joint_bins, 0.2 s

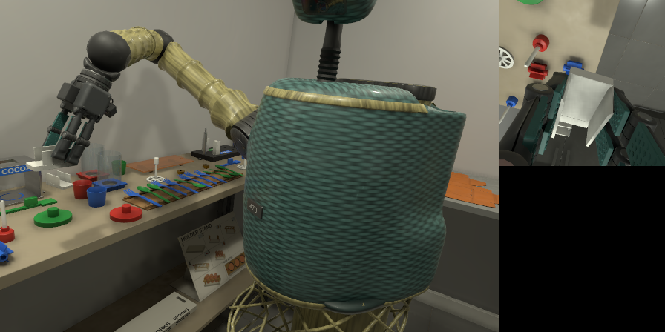R joints 147 60 53 137 -83 -63 -130, 562 -192 214, 43 18 -88, -38 92 0, 39. Torso joints 539. Base. Camera 578 571 404, -51 -82 -26, -86 50 10

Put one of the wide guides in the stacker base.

128 128 128 128 128 128 128 67 128 128 128 121
